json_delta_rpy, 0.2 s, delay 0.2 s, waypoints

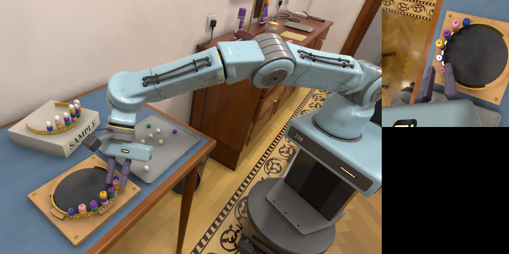R 816 -119 841, 40 44 -80, 73 -68 0, 20. Camera 905 257 1289, -49 -62 -61, -83 55 10

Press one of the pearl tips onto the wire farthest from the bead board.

{"arm": {"position": {"x": -2.7, "y": -4.1, "z": 10.0}, "rotation": {"roll": -0.2, "pitch": 0.4, "yaw": -0.2}}}
